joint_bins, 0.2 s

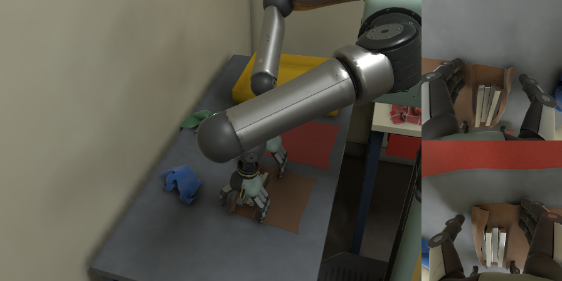R joints 76 9 -123 99 -56 -25 -2, 392 -27 24, 11 0 -99, -99 -1 -11, 103, tips 0 -61 145, 23 60 147, 0 59 147, -23 60 147. L joints 72 37 -118 108 -53 -31 -23, 399 176 24, 11 0 -99, 99 1 11, 103, tips 0 61 145, 23 -60 146, 0 -59 146, -23 -60 146. Torso joints 872. Base. Camera 96 1051 998, 32 -72 -61, -93 -35 -7

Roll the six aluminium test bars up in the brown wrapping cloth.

127 127 127 135 125 119 136 208 128 128 128 128 128 128 128 128 128 128 128 128 126 131 127 136 130 119 130 209 128 128 128 128 128 128 128 128 128 128 128 128 128 128 128 128
